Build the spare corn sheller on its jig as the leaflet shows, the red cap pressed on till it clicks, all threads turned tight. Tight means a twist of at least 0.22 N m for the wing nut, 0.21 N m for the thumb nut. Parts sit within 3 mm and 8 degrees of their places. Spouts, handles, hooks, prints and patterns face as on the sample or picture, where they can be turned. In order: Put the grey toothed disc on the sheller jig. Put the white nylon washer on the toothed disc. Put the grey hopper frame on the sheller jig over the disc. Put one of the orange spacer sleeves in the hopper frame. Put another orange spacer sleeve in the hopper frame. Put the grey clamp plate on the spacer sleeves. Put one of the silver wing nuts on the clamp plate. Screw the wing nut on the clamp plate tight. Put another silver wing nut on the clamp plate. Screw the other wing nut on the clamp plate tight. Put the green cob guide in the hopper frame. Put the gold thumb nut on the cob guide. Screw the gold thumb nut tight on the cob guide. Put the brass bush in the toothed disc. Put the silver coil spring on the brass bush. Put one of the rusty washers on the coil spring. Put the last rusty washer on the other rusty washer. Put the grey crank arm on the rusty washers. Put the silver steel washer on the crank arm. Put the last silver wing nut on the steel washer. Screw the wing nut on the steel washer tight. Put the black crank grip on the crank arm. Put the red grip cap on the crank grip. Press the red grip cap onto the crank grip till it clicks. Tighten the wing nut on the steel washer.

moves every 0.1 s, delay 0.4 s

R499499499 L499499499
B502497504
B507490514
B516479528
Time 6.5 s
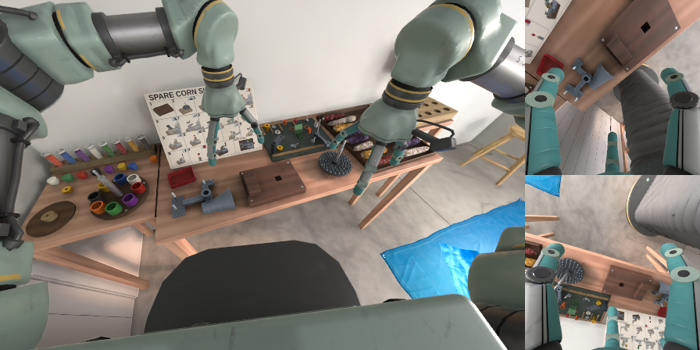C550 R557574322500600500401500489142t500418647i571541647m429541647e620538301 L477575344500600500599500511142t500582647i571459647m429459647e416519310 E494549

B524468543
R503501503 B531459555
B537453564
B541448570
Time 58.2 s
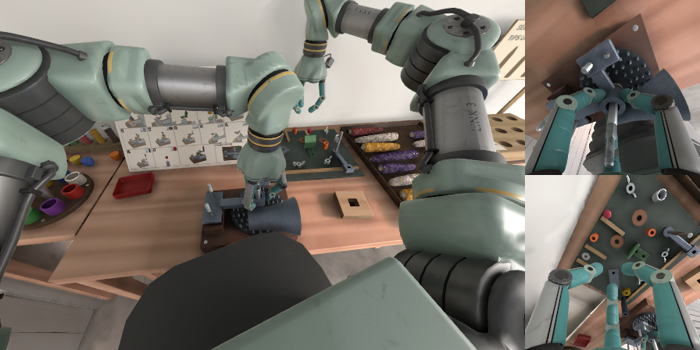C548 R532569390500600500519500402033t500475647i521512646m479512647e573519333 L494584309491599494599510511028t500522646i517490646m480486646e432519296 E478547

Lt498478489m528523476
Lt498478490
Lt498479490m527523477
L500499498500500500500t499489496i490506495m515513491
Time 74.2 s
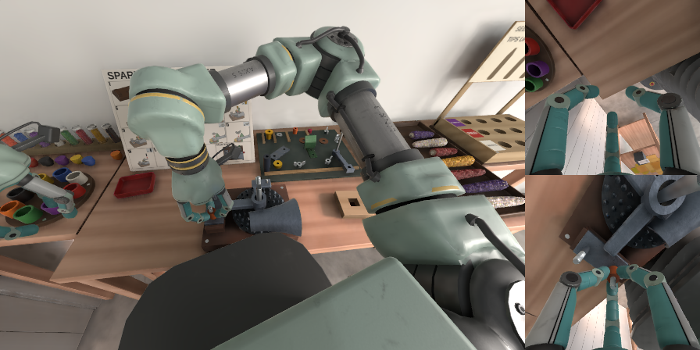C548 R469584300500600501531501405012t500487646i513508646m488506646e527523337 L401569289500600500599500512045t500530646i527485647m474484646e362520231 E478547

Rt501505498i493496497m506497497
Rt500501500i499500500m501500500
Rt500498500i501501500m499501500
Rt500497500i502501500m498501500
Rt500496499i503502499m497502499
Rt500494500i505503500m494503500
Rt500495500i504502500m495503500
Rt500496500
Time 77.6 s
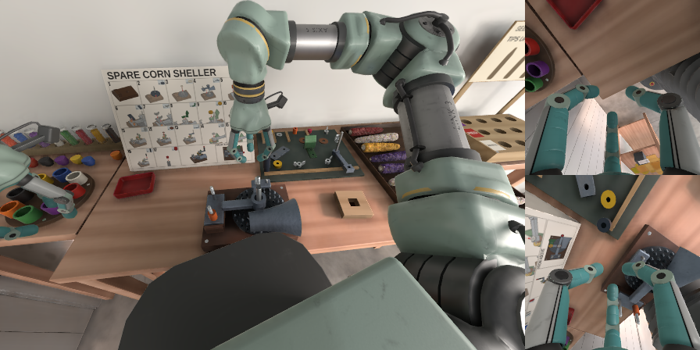C548 R491574338498600503512503401033t500476646i521512646m479513646e561519337 L401569289500600500599500512045t500530646i527485647m474484646e362520231 E478547

R536512558502508500500
R536512558501508501500
R535511558502508501500
R535511558502509501500
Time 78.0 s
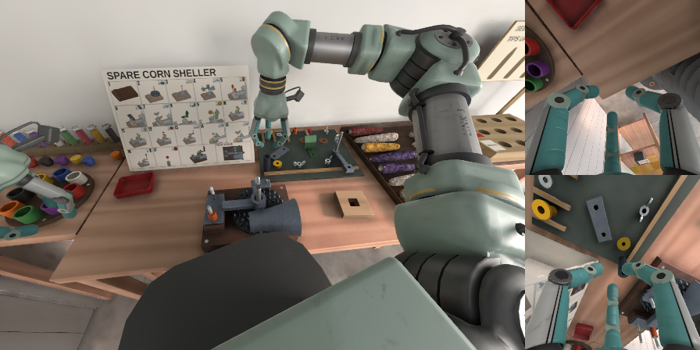C548 R503578359497600504502504400033t500476646i521512646m479513646e572523336 L401569289500600500599500512045t500530646i527485647m474484646e362520231 E478547

R535511558502509501500
R535511557502508501500
R533510554502508501500
R530510548502507500500
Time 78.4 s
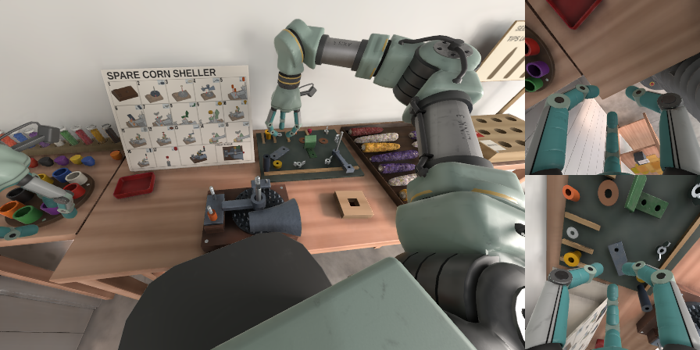C548 R515582379497600506493505400033t500476646i521512646m479513646e575526336 L401569289500600500599500512045t500530646i527485647m474484646e362520231 E478547

R521512534501505500500
R513514521501503500500
R505510508
hold
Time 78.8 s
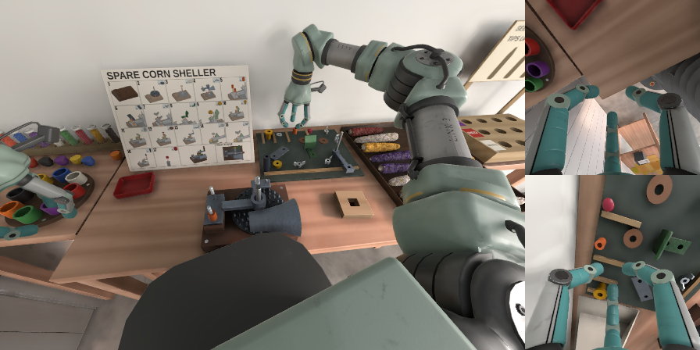C548 R526586398496600507483506402033t500476646i521512646m479513646e573530337 L401569289500600500599500512045t500530646i527485647m474484646e362520231 E478547

hold
hold
hold
hold
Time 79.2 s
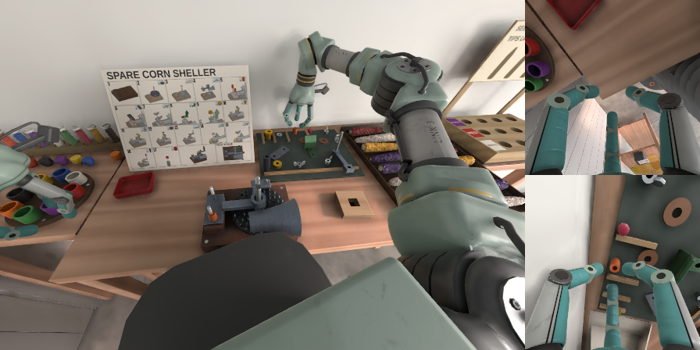C548 R531591405496600508479507402033t500476646i521512646m479513646e568534339 L401569289500600500599500512045t500530646i527485647m474484646e362520231 E478547

hold
hold
hold
R500498498
hold
hold
R500499498
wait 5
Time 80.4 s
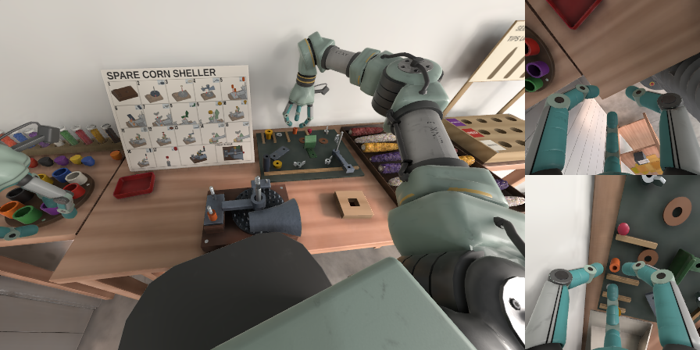C548 R530591405496600508479507402033t500476646i521512646m479513646e569534339 L401569289500600500599500512045t500530646i527485647m474484646e362520231 E478547

hold
R500506499
R500514499
R501520498
R501519498
R501512498
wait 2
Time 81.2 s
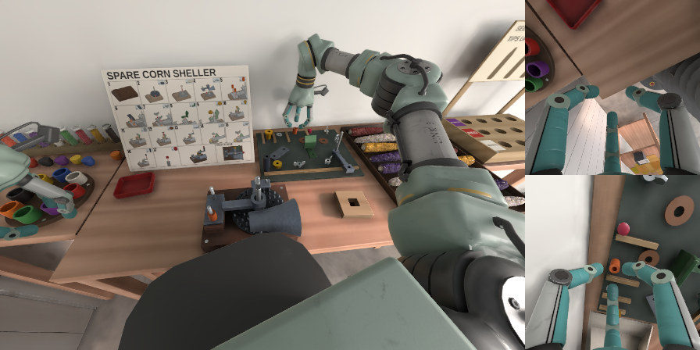C548 R530593405496600508479507402033t500476646i521512646m479513646e569535340 L401569289500600500599500512045t500530646i527485647m474484646e362520231 E478547

hold
R500499499t500503500i497498500m503498500
Rt500504500i496498500m504498500
Rt500504500i496498500m504498500
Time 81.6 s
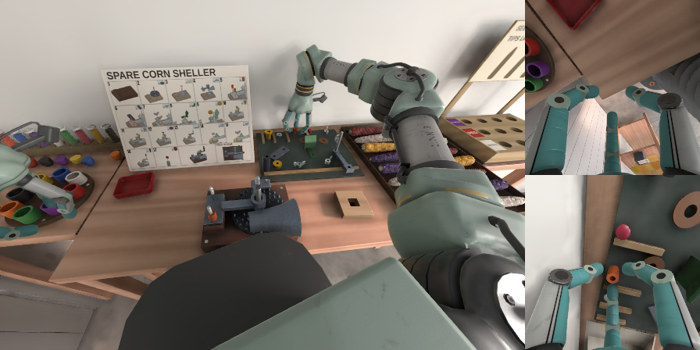C548 R531598405496600508479507402033t500476646i521512646m479513646e570538340 L401569289500600500599500512045t500530646i527485647m474484646e362520231 E478547

Rt500504500i496498500m504497500
R500498499t500504500i496498500m504497500
Rt500504500i496497500m504497500
Rt500504500i496497500m504498500
Rt500504500i496497500m504498500
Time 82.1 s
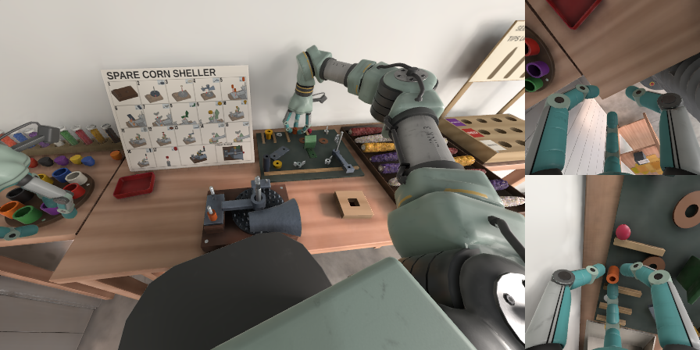C548 R531598405496600508479507402026t500480646i518511646m482511646e570538340 L401569289500600500599500512045t500530646i527485647m474484646e362520231 E478547

Rt500499500i499499499m501499499
Rt500503498i494497497m506497497
Rt500508496i489494494m511494494
Rt500511495i486493492m513493492
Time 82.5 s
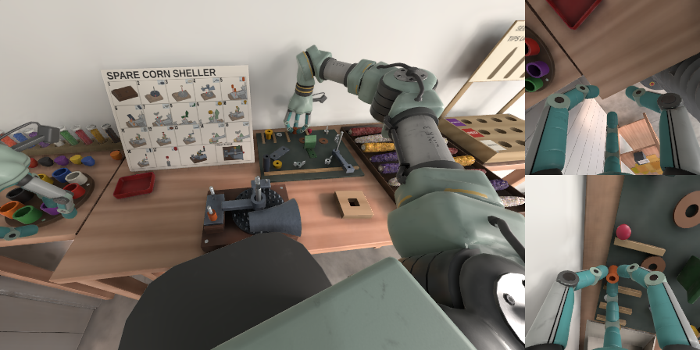C548 R531598405496600508479507402016t500484646i514508647m486508647e570538340 L401569289500600500599500512045t500530646i527485647m474484646e362520231 E478547

hold
Rm512494493
Rt500509496
hold
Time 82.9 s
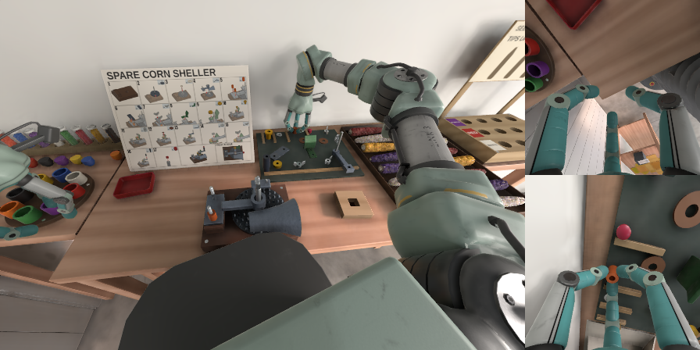C548 R531598405496600508479507402014t500485646i513507646m487507646e570538340 L401569289500600500599500512045t500530646i527485647m474484646e362520231 E478547

Ri487492493
hold
hold
hold
R499489497
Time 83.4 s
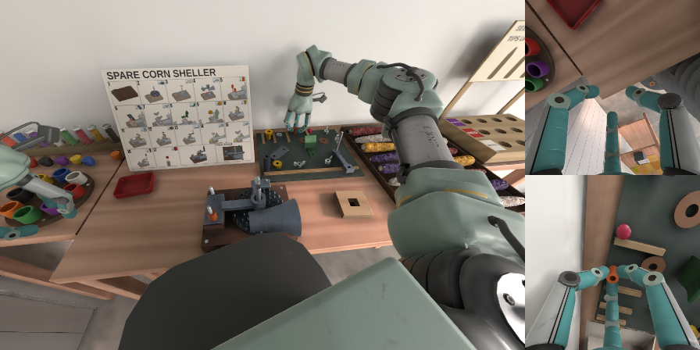C548 R530598405496600508479507402012t500486646i513507646m488506645e570538340 L401569289500600500599500512045t500530646i527485647m474484646e362520231 E478547

R497480494
R489474482500501500500
R480475469
R471478456500503500500
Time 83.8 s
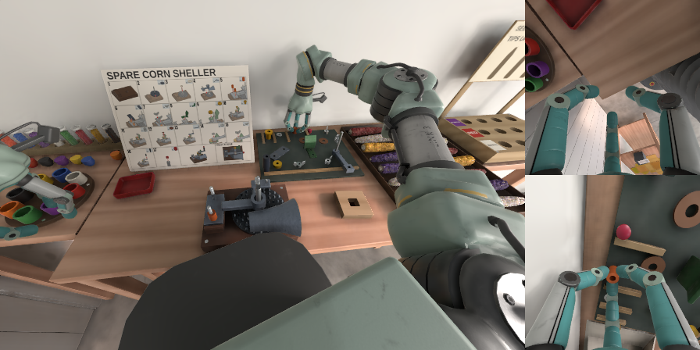C548 R530598405496600508479507402012t500486646i513507646m488506645e570538340 L401569289500600500599500512045t500530646i527485647m474484646e362520231 E478547

R465480448500503500500
R462481444499504500500
R461482443499504500500
R462482443499504500500i486492492m511495495
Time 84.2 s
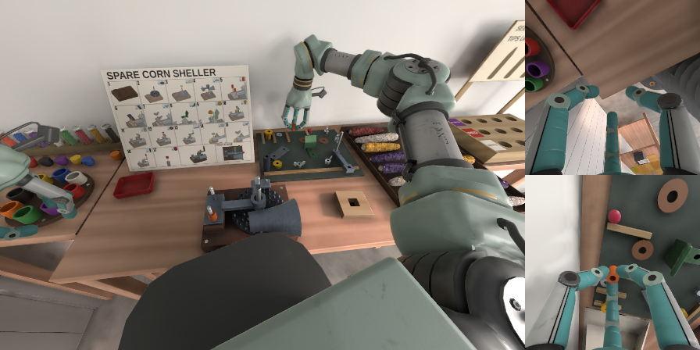C548 R526591399496600508478507403012t500486646i513507646m488506645e571534338 L401569289500600500599500512045t500530646i527485647m474484646e362520231 E478547

R462482442500504500500
R462482442500503500500
R461483442499503501500e480487502
R461483443499504501500
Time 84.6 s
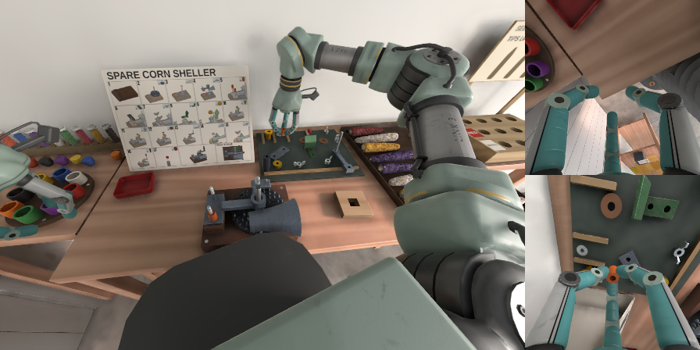C548 R514585381497600508474507404012t500486646i513507646m488506645e574529337 L401569289500600500599500512045t500530646i527485647m474484646e362520231 E478547

R461483443499504501500
R462482443499504500500
R462482443499503500500
R462482443499503500500
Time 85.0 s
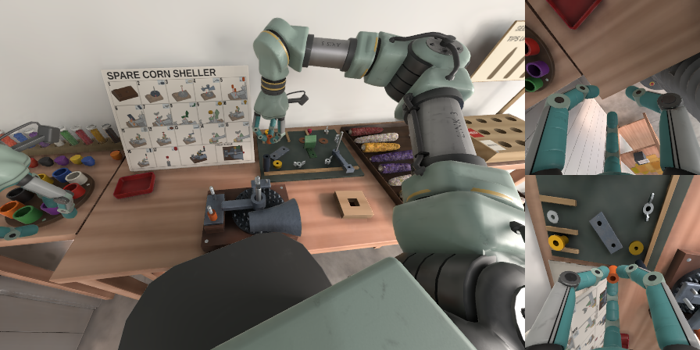C548 R503580364497600509470508405012t500486646i513507646m488507646e571525337 L401569289500600500599500512045t500530646i527485647m474484646e362520231 E478547

R462483443500504500500
R462483443500504500500
R462483443500504500500
R465484446499503501500
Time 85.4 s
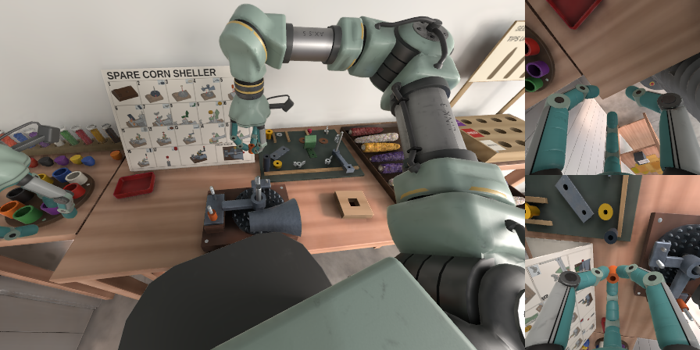C548 R488574343498600508466507406012t500486646i513507646m488507646e561520337 L401569289500600500599500512045t500530646i527485647m474484646e362520231 E478547

R469486452499503501500
R478495465
R487503479
R495506490
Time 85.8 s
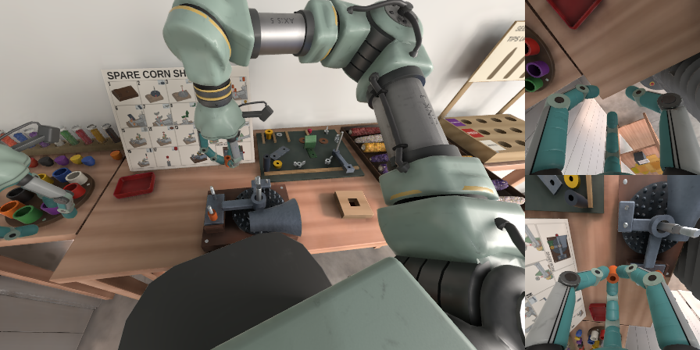C548 R475568324498600509462508408012t500486646i513507646m488507646e546515337 L401569289500600500599500512045t500530646i527485647m474484646e362520231 E478547

R500504497
hold
hold
hold
